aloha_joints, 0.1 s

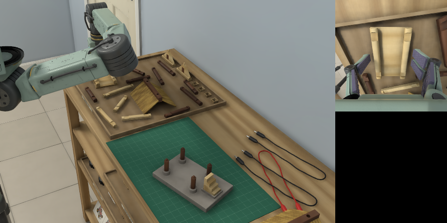R joints 37 109 -82 121 -70 87 2, 584 179 26, 0 0 -100, 99 -12 0, 98. Torso joints 590. Base. Camera 159 -1139 779, 39 73 -56, 88 -47 1
[0.648, 1.899, -1.426, 2.112, -1.219, 1.523, 0.032, 0.82, 0.590, 0.000, 0.000, 0.000]

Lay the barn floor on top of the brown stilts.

[0.648, 1.900, -1.424, 2.111, -1.218, 1.524, 0.031, 0.55, 0.590, 0.000, 0.000, 0.000]
